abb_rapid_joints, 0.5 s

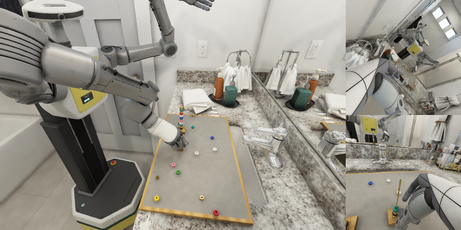R joints 112 57 -117 120 -132 52 -38, 605 -139 58, 21 38 -90, 90 -44 3, 9, tips 17 32 122, 18 69 124, 7 47 79, -11 43 71. L joints 74 57 -2 119 68 -99 136, 608 230 552, 50 -85 -19, -77 -53 35, 104, tips 9 10 133, 25 -112 135, 7 -113 135, -11 -113 131. Torso joints 677. Base. Camera 716 -609 512, -23 80 -55, 97 26 -2
T_ROB_R: MoveAbsJ [112.4,57.5,-116.9,120.1,-132.5,52.2,-37.7], vmax, fine, tool0;
T_ROB_R: g_MoveTo 9.3;
T_ROB_R: Set_thumb [16.7,32.5,122.5];
T_ROB_R: Set_index [18.0,69.0,123.6];
T_ROB_R: Set_middle [7.0,47.0,79.3];
T_ROB_R: Set_ring [-10.5,43.1,70.8];
T_ROB_L: MoveAbsJ [74.0,56.9,-2.2,118.6,67.9,-99.1,136.4], vmax, fine, tool0;
T_ROB_L: g_MoveTo 103.7;
T_ROB_L: Set_thumb [8.8,9.9,133.1];
T_ROB_L: Set_index [24.9,-112.5,134.8];
T_ROB_L: Set_middle [6.5,-112.5,135.3];
T_ROB_L: Set_ring [-11.4,-113.3,131.3];
Set_torso [676.9];
Set_base [0.0,0.0,0.0];

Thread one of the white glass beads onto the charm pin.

T_ROB_R: MoveAbsJ [113.6,53.6,-128.5,94.6,-105.6,18.9,-85.9], vmax, fine, tool0;
T_ROB_R: g_MoveTo 8.9;
T_ROB_R: Set_thumb [16.9,32.7,122.5];
T_ROB_R: Set_index [17.9,68.8,123.4];
T_ROB_R: Set_middle [6.9,47.4,79.4];
T_ROB_R: Set_ring [-10.6,43.0,71.0];
T_ROB_L: MoveAbsJ [74.1,56.8,-2.3,118.6,67.8,-99.1,136.4], vmax, fine, tool0;
